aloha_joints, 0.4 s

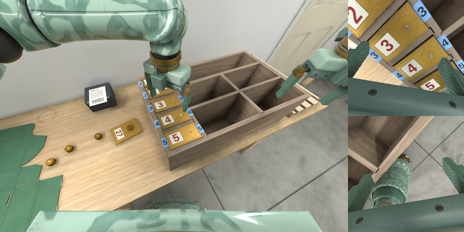R joints 99 74 -70 114 -133 136 3, 427 -373 238, 0 1 -100, -21 -98 -1, 110. L joints 114 17 -92 102 136 -107 88, 441 17 209, 0 -1 -100, -52 -85 1, 110. Torso joints 260. Base. Head 0 54. Camera 172 0 498, 58 0 -81, 0 -100 0
[1.982, 0.292, -1.613, 1.784, 2.380, -1.867, 1.533, 1.00, 1.730, 1.292, -1.217, 1.991, -2.318, 2.366, 0.048, 1.00, 0.260, 0.000, 0.000, 0.000, 0.000, 0.951]

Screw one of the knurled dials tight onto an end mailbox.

[2.005, 0.401, -1.588, 1.856, 2.433, -1.917, 1.432, 0.50, 1.729, 1.289, -1.219, 1.990, -2.319, 2.367, 0.049, 1.00, 0.260, 0.000, 0.000, 0.000, 0.000, 0.951]
